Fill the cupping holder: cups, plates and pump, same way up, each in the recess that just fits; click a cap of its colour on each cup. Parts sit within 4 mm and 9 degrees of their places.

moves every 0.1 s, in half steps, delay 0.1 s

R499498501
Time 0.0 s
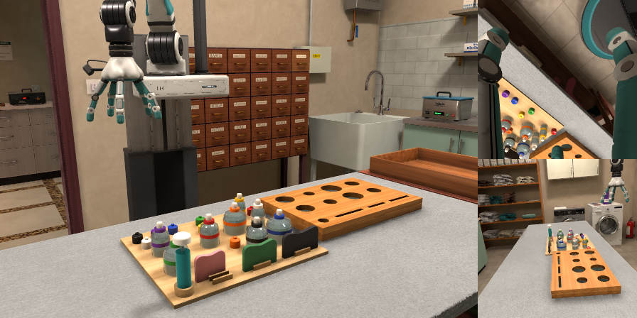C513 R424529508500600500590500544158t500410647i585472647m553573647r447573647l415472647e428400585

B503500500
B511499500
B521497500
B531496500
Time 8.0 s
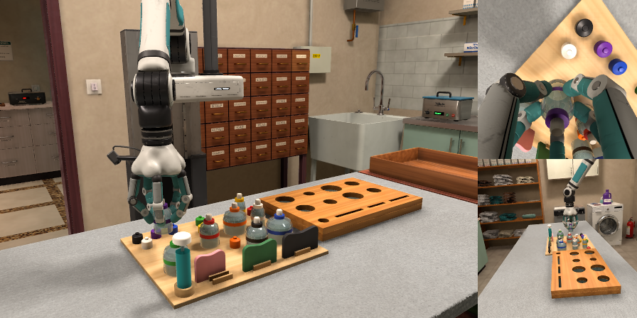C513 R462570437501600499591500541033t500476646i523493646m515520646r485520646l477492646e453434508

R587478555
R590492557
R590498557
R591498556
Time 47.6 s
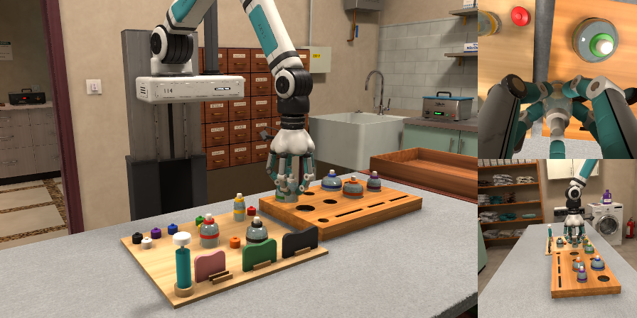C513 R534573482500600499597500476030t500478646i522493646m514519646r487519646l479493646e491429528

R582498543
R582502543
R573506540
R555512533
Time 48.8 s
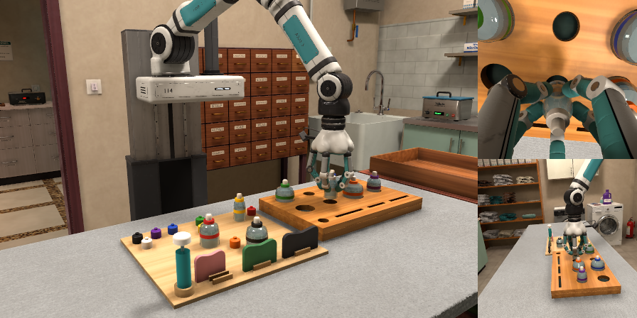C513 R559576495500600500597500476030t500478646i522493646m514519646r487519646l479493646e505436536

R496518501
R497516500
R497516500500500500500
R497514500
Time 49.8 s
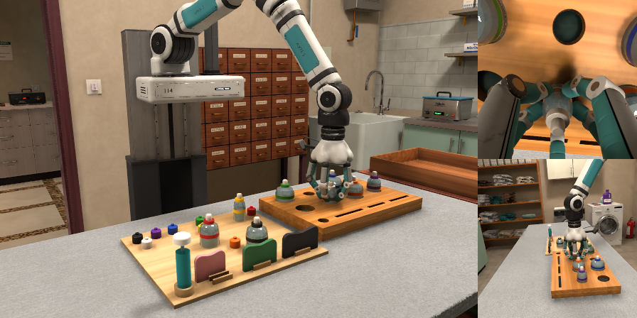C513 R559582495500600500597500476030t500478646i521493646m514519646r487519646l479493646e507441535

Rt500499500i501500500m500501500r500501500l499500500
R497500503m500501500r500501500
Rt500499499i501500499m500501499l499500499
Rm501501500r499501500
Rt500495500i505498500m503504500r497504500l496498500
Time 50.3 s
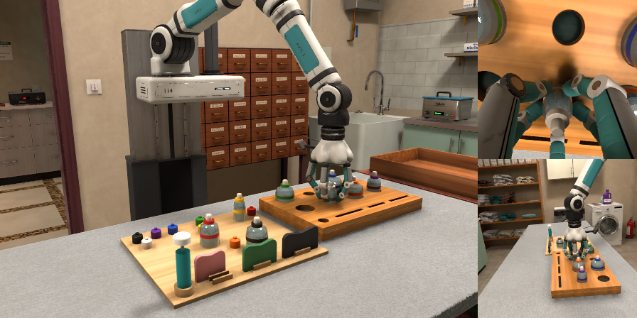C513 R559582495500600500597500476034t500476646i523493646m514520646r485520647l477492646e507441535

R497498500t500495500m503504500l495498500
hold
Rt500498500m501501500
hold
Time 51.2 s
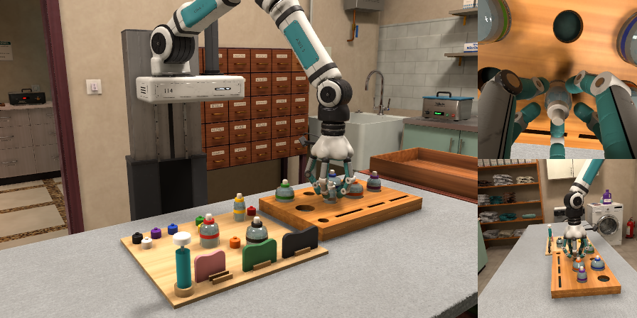C513 R559579495500600500597500476042t500471647i528491647m517524647r483523647l472491647e506438536

R442434487t500500501i501500501m500501501r499501501
R418458482
R405480478
R401492479
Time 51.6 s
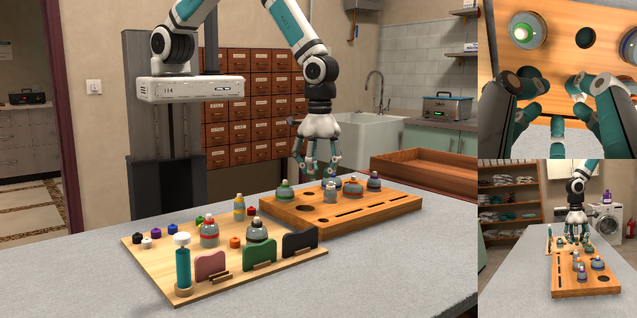C513 R547564492500600500597500476040t500472647i526491647m517523647r484522647l474491647e496425537

R401498479
R401498479
R401498479
R403500478
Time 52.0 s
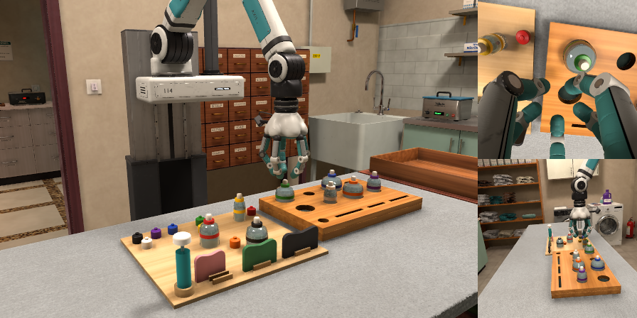C513 R529564488500600500597500477040t500473647i526492647m516523647r484522647l474491646e486419534

R403506478
R407514479
R429528485
R456536493
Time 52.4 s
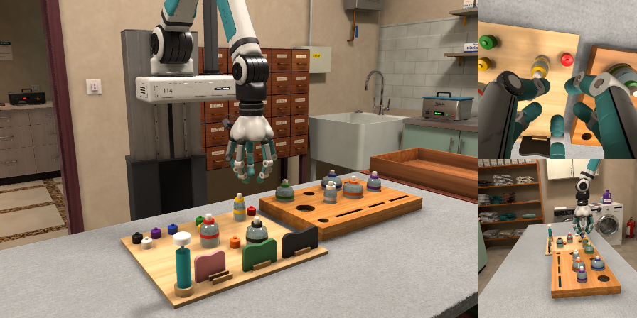C513 R505565482501600500597499477040t500473647i526492647m516523647r484522647l474491646e476417530

R480524497
hold
hold
hold
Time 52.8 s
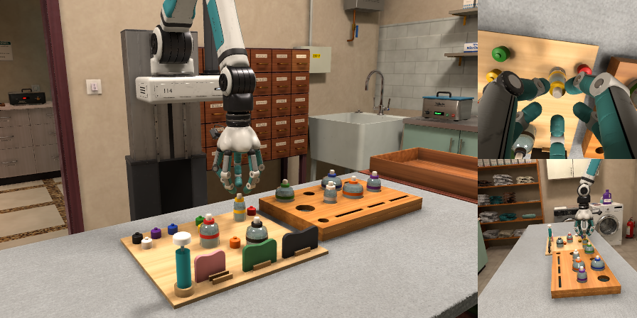C513 R499571481500600500597500477040t500473647i526492647m516523647r484522647l474491646e475420526

R497534500
R497566500
R499566501
R499546501
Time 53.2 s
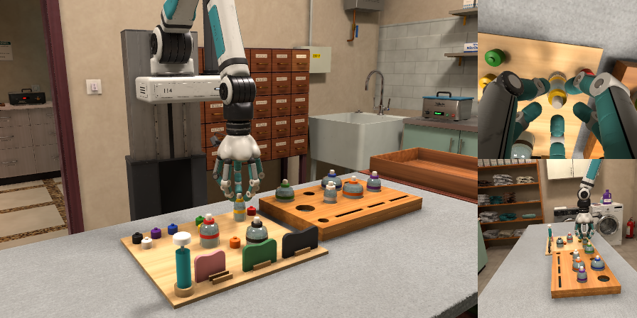C513 R499578481500600500597500477040t500473647i526492647m516523647r484522647l474491646e477425522

R497524503
hold
hold
Rt500502500i498500500m499498500r501498500l501501500
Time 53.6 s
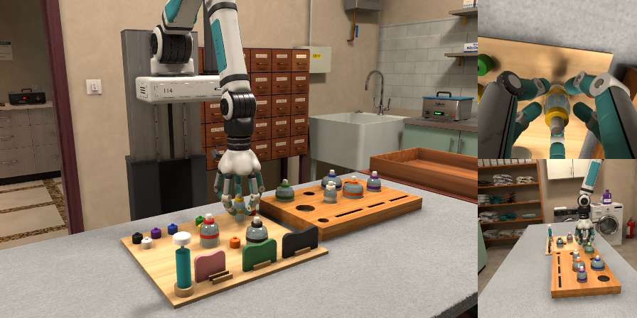C513 R500585481500600500597500477040t500473647i526492647m516523647r484522647l474491646e479430519

Rt500506500i495501500m497495500r503496500l505502500
Rr503496500l508503500
Rt500506500i495502500m496495500r503495500l505501500
Rt500506500i495502500m496495500r503495500l505502500
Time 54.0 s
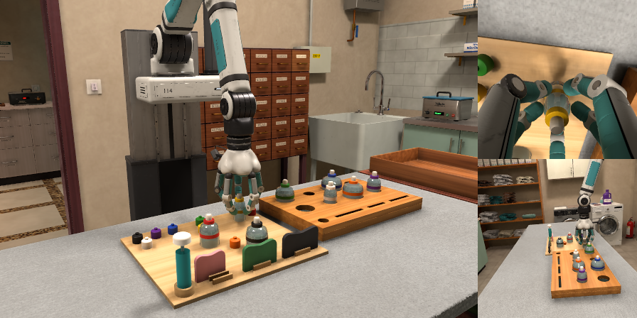C513 R500585481500600500597500476032t500477647i523492647m514520647r486520647l477493647e479430519

Rt500501500i495502500m499499500r502497500l501500500
Rt500506497i493502496m495493495r505493496l508503496
Rt500511493i486505491m490486490r510487490l516505491
R497496500t500515491i481506488m487482487r513483487l521507487
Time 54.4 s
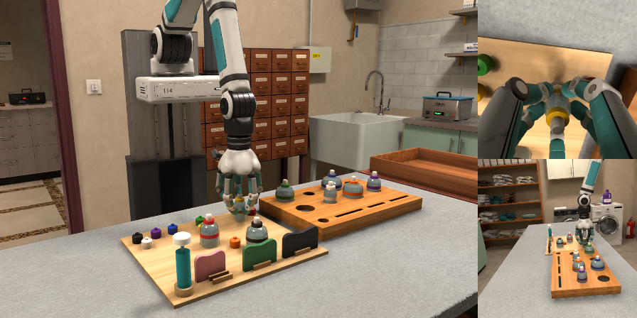C513 R500585481500600500597500476028t500479647i520493648m513518648r487518648l479493647e479430519

R497478500r513483488
R497454503r513483488
R500424503t500514492i481506489
R510404507
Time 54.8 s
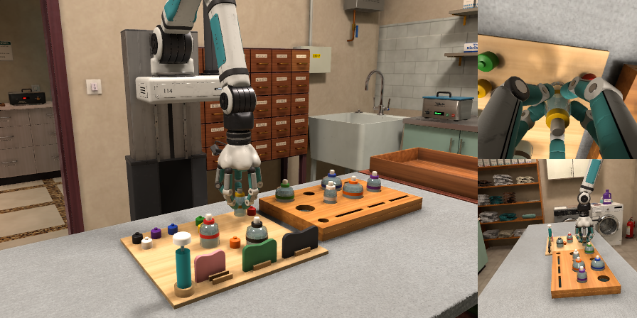C513 R500582481500600500597500476025t500480646i519493646m512517646r488517646l481494646e477426521

R535414524
R560436542
R579464552
R587486557
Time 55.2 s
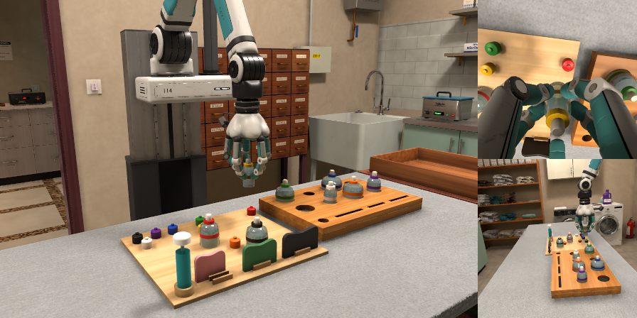C513 R507562486500600499597500476025t500480646i519493646m512517646r488517646l481494646e476414533

R589496559
R589500559
R589502559
R587508557
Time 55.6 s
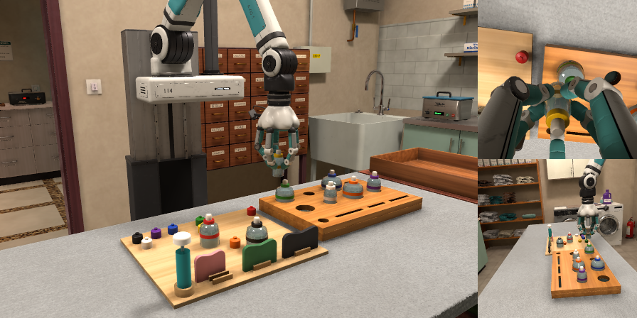C513 R525561497499600499597500476025t500480646i519493646m512517646r488517646l481494646e486415541

R580528556
R569548547
R542558529
R514556511
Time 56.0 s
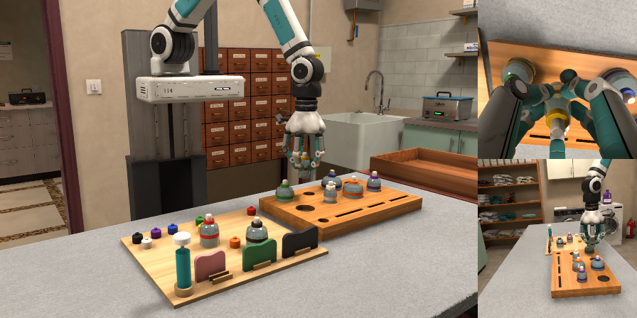C513 R546567511499600500597501476025t500480646i519493646m512517646r488517646l481494646e498421545

R500534503
hold
hold
hold
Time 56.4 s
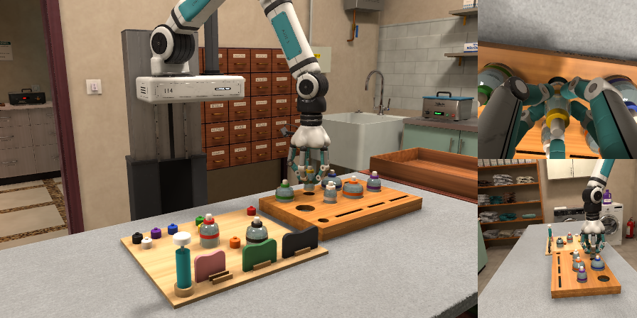C513 R548576512500600500597500476025t500480646i519493646m512517646r488517646l481494646e502427543

R497508500
R497518500
R497520500
R497518500i482507489m487483488r512482488
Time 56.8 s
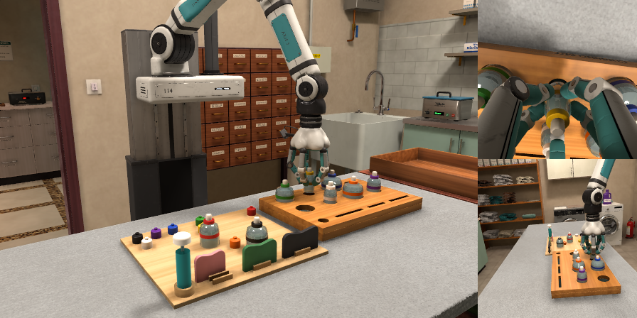C513 R548577512500600500597500477025t500480646i519493646m512517646r488517646l481494646e503428543

R497516500
R497516503
R497510503
hold
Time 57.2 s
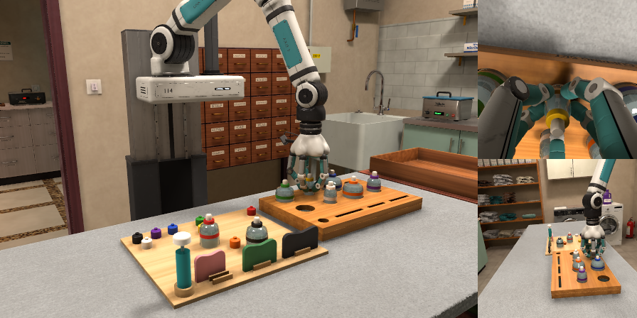C513 R548582512500600500597500476025t500480646i519494646m512517646r487517646l481494646e505431541

hold
R497500500t500511495i486505492m490487492r510486491l515505492
Rt500504499i495502498m497495498r504495498l505502498
Rt500499500i501500500m500501500r500501500l499500500
hold
Rt500499499m500501499r499501499
Ri500500499l499500500
Rt500497500i503499500m502502500r498502500l497499500
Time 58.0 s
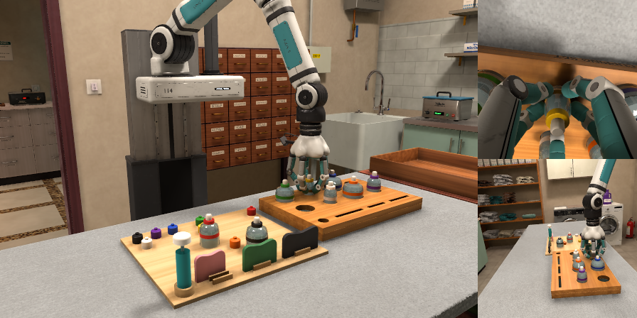C513 R548582512500600500597500476029t500478646i521493646m513519646r486519646l479493646e505431541

Rt500494500i506498500m503504500r497504500l495498500
Rm503504500l495498500
Rm502502500l497499500
Rr500501500
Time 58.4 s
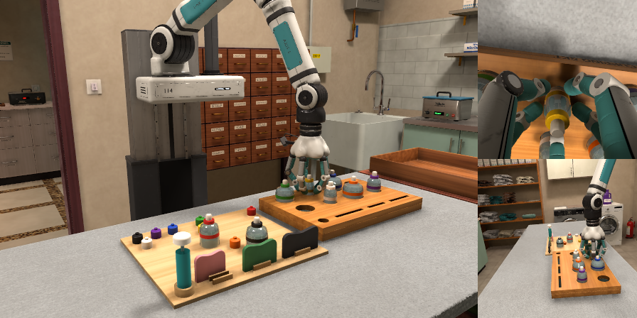C513 R548582512500600500597500476039t500473646i526492646m516522646r484522646l474491646e505432541

hold
hold
R497478500t500496500i504499500m503504500r498504500l495499500
R496454499t500492500i507498500m505507500r495506500l492498500
R486436480499496499500
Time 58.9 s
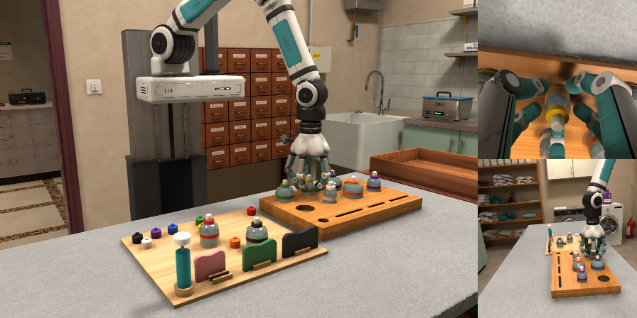C513 R548581512500600500597500476041t500472646i527491646m517523646r483523646l473491646e504430542

R475430457500492500500r497504500
R461448435500488500500
R453472418500488500500
R449490410500488500500
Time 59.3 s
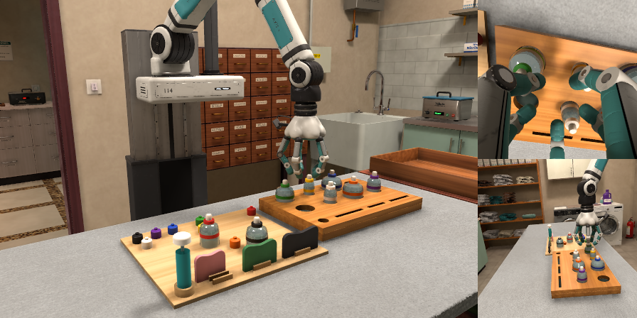C513 R542567501501600499599499483055t500464646i534489646m521529646r479529646l466489646e496422541

R449496410500486500500
R447498412500486500500
R446498410499486501500
R447498409499486501500
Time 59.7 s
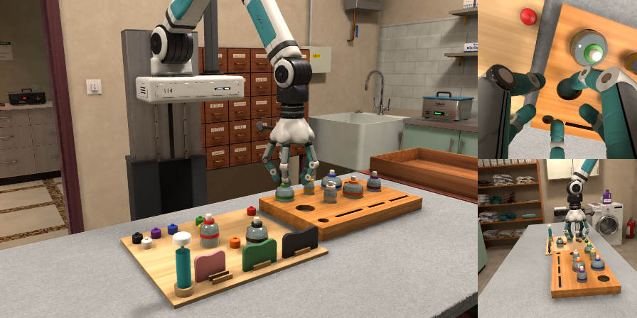C513 R531567481501600500600499493056t500464646i534489646m521529646r479529646l466489646e489424531

R449498410500486500500
R447498412500486500500
R447498412497488500500
R449502410497488500500
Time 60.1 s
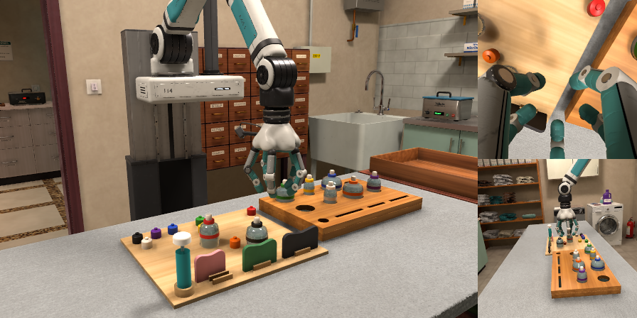C513 R519567460500600501600500504056t500464646i534489646m521529646r479529646l466489646e483430521

R450506415499486501500
R458514432500488500500
R471520453500492500500
R485514476
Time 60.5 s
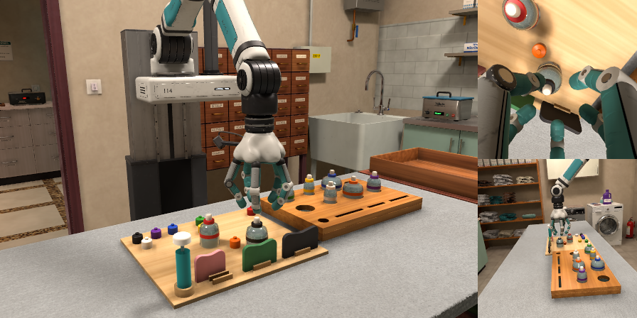C513 R510569443500600501599500513056t500464646i534489646m521529646r479529646l466489646e477438513

hold
R499498501
hold
hold
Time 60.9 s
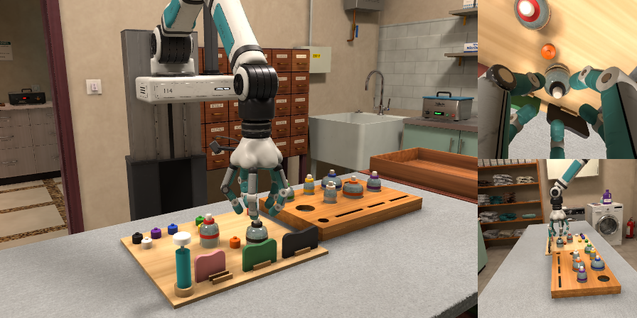C513 R509571441500600500599500514056t500464646i534489646m521529646r479529646l466489646e477441511

hold
R497534503
R497566503499500499500
R499566501
R499546499
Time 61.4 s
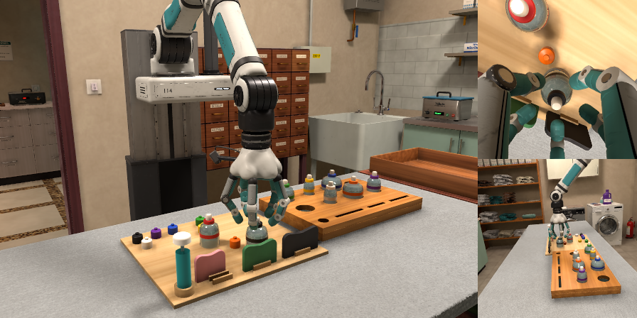C513 R509576441500600500599500514056t500464646i534489646m521529646r479529646l466489646e478445509

R497524503
hold
hold
hold
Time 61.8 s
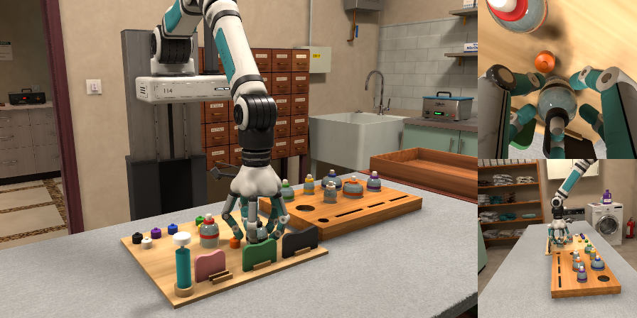C513 R509585441500600500599500514056t500464646i534489646m521529646r479529646l466489646e478450507

Ri499500500m499499500r501499500l501500500
Rt500504500i496501500m497496500r503496500l505501500
Rt500508500i493502500m495493500r505494500l508502500
Rt500505500i496501500m498497500r502497500l501500500
Rt500503499i494502498m496495498r504495498l506502498
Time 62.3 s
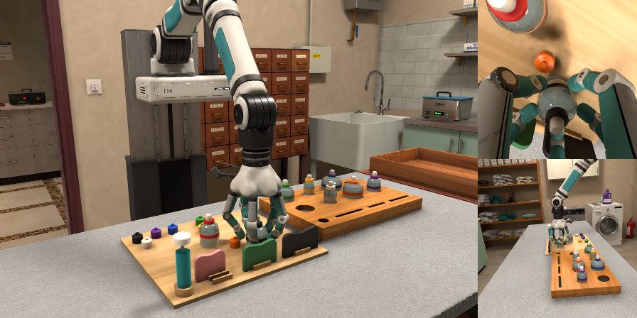C513 R509585441500600500599500514046t500469646i530490646m518525647r482525646l471490647e478450507

Rt500507496i488504494m492489494r508489494l513504494
Rt500513494i481506491m488484491r512483491l520507491
Rr511484491
R497496500
R497480500
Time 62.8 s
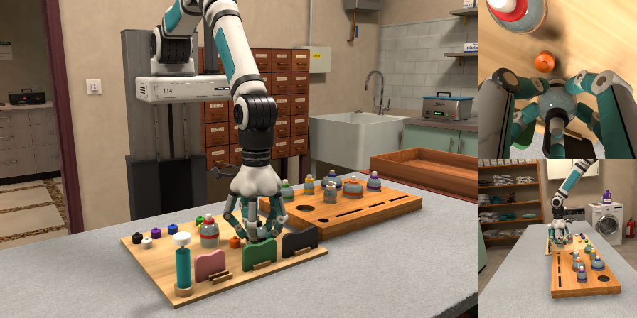C513 R509585441500600500599500514041t500471645i527491645m517523645r483523645l473491646e478450507

R501462504l518506491
R515448521500504500500
R529446541500510500500
R542460557500512500500
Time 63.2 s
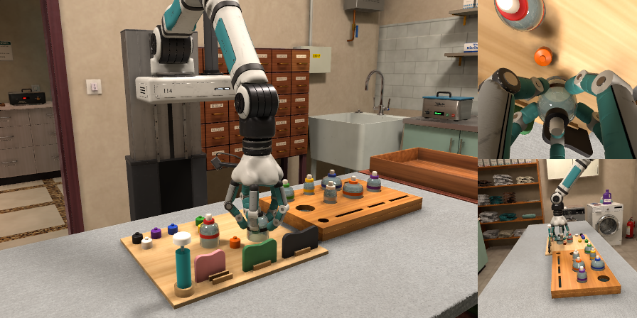C513 R510578443500600500599500513041t500471645i527491645m517523645r483523645l473491645e478444510

R549480570500512500500
R553494574501514501500
R554496573500514500500
R554498573500512500500
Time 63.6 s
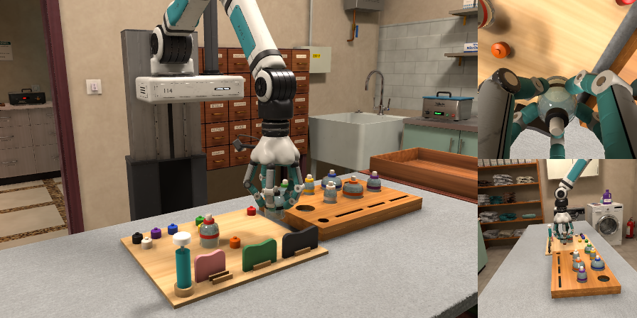C513 R521573457500600499600500503041t500471645i527491645m517523645r483523645l473491645e484436518

R553498574501512499500
R553500574501514499500
R550502571501514499500
R542508560500510500500
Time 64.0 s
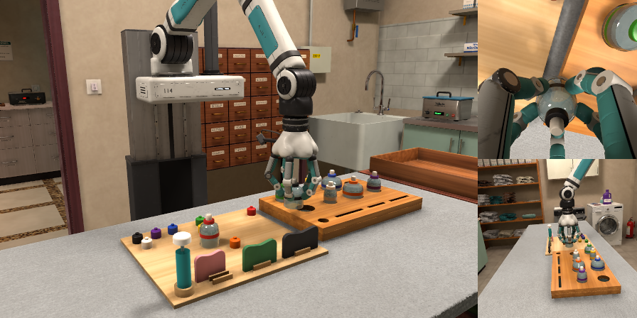C513 R534573473500600499600500493041t500471645i527491645m517523645r483523645l473491645e491433525

R529512544500508500500
R514508523
R501502507
R497498500501500499500
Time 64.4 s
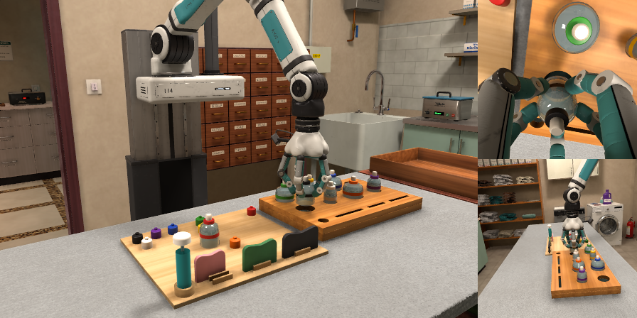C513 R541575483500600499599500486041t500471645i527491645m517523645r483523645l473491645e496433529

hold
hold
R499508501
R497518500
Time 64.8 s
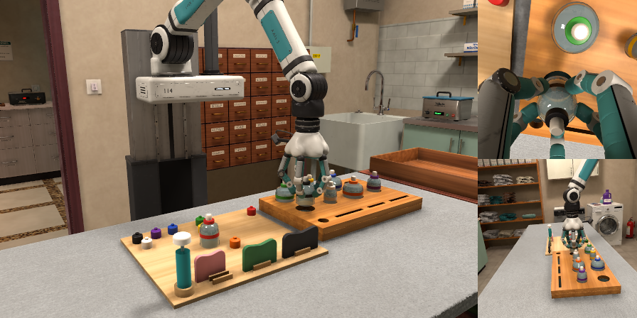C513 R541575483500600500599500486041t500471645i527491645m517523645r483523645l473491645e496433529

R497520500
R497516500
R499516501
R499516501
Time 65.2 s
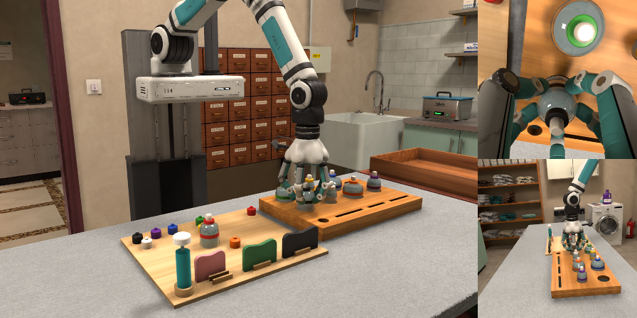C513 R541580483500600500599500486041t500471645i527491645m517523645r483523645l473491645e497436528

R496510501
R496502501
hold
hold
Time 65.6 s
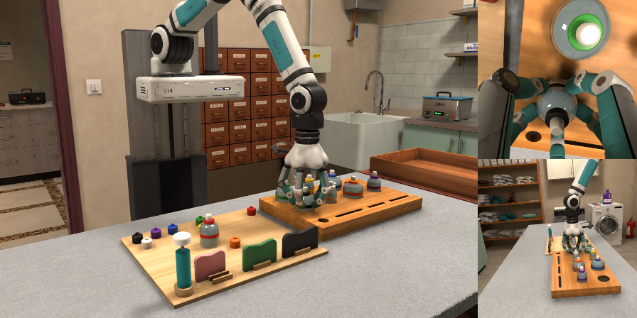C513 R541582483500600500599500486041t500471645i527491645m517523645r483523645l473491645e498438527

Rt500506497i491504496m495492496r506492496l510503496
Rt500499500i499500500m500499500r500499500l501500500
Ri501500500m500501500r500501500l499500500
Rm500501500r499501500
Rt500499500m500501500l499500500
Ri501500500r499501500
Rt500496500i504499500m502503500r498503500l496499500
Ri504498500m503503500
Rt500498500i503499500r498503500l496499500
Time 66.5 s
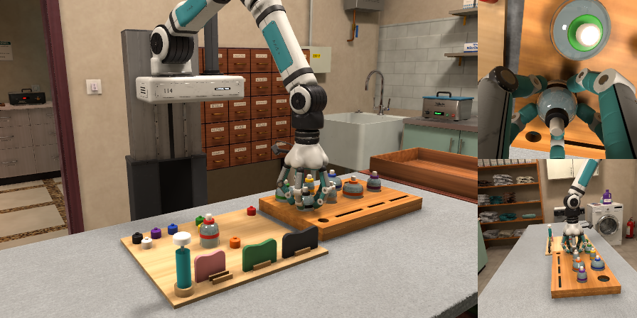C513 R541582483500600500599500486049t500467645i531490646m519526646r481526646l469490646e498438527

Rt500498500i503499500m502503500r498502500
Rt500498501i502500501r498502501l498499501
Ri502500501m501502501
Rt500498501i502500501
Rl499500500
Rr500501500
R499486501t500503500i497501500m498498500r502498500l503501500
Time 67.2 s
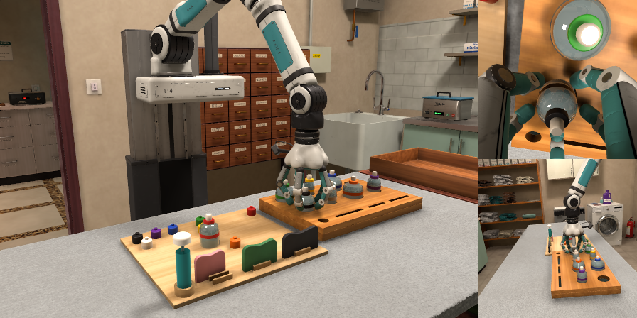C513 R541582483500600500599500486058t500463647i535489647m522530647r478530647l465488647e498438527

R499466501t500504499i494502498m496495498r504495498l506502498
R490442496t500501500i499500500m499499500r501499500l501501500
R475420486t500502499i498501499m498497499r502498499l503501499
R452424471t500506498i492502497m495493497r505493497l508503497
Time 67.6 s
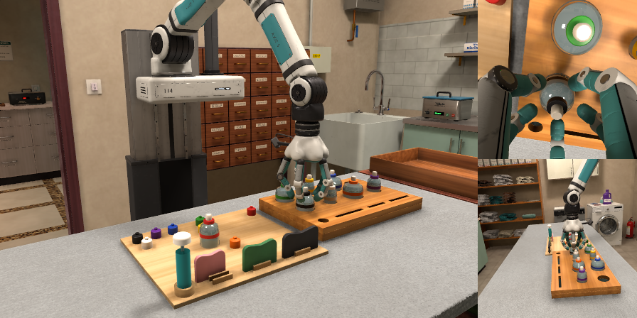C513 R541577483500600500599500486051t500466646i532490646m519527646r481527646l468490646e496433529

R425450455t500501500i499500500m499499500r501499500l501500500
R411476447t500504499i494502498m497495498r503495498l506502498
R407492443t500497501i505499502m503504502r497504502l495498502
R407498443t500497501i504499502
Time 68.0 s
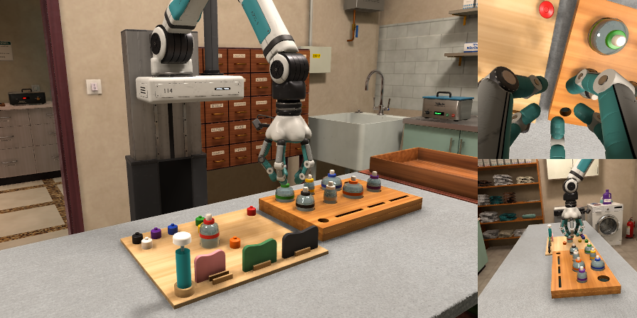C513 R526564474500600500599500486044t500469645i528491645m517524645r483524645l472491645e485425528

R407498443
R406498444
R406498444
R409502444
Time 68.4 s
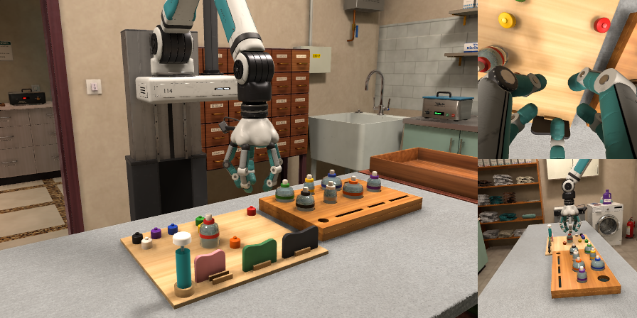C513 R509564462500600500599500486050t500466646i532490647m519527646r481527646l468490646e475425521

R409508444
R423522453
R445534467
R469532483
